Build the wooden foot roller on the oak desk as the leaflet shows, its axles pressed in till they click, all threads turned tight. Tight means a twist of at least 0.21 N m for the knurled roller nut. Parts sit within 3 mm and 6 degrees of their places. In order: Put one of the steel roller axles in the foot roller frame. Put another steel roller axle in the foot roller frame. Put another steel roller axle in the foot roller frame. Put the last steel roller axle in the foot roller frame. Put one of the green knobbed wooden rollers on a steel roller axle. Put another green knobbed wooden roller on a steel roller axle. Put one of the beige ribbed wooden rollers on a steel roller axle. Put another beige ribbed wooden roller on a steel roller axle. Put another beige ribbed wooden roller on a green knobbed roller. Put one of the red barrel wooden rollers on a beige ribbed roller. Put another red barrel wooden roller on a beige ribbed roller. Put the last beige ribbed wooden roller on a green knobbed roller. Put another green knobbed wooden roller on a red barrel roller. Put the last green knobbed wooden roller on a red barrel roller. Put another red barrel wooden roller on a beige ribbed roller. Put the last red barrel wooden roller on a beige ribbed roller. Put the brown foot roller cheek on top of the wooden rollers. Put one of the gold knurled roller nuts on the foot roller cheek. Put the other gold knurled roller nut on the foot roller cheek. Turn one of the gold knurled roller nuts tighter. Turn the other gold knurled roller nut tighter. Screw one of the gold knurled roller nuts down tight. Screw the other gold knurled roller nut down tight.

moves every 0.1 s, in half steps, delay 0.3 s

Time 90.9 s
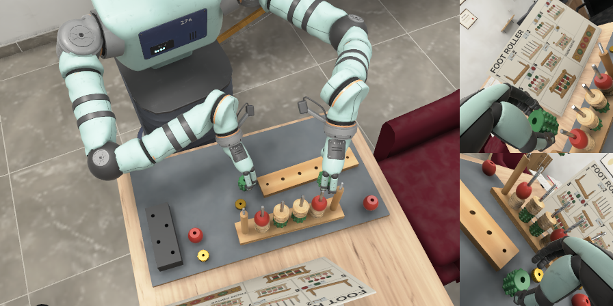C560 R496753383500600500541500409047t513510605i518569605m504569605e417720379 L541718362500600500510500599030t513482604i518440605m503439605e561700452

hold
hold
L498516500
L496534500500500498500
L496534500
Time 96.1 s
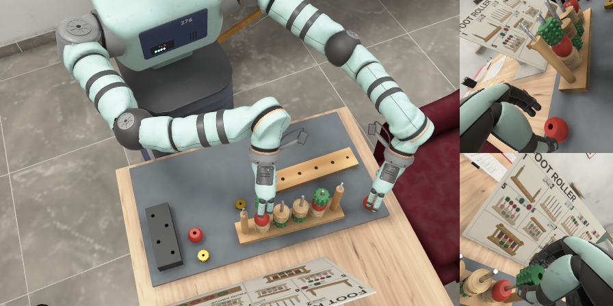C560 R508726352496600501489500401030t513518604i518559605m503561605e438696384 L576753367500600500543500590045t512489604i518432606m503432605e561715454

hold
R496498502
Rt502513497i499494499
hold
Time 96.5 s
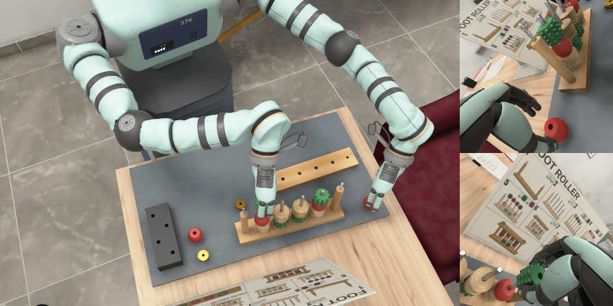C560 R508729352496600501489500401030t513518604i518559605m503561605e438698384 L576753367500600500543500590045t512489604i518432606m503432605e561715454

hold
hold
R494496503
hold
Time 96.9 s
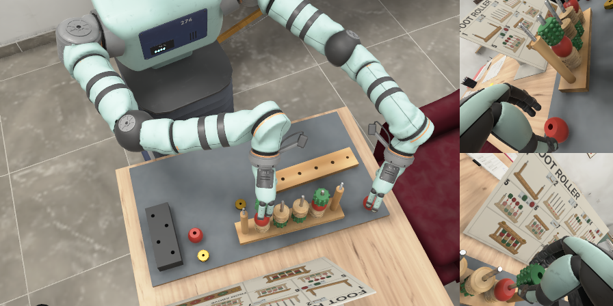C560 R508729352496600501489500401029t513518604i518559605m503561605e438698384 L576753367500600500543500590045t512489604i518432606m503432605e561715454

hold
hold
R496518502 L494518505
R494542503t500510498i499495499m501496499 L494538505t500496500i500503500m500503500
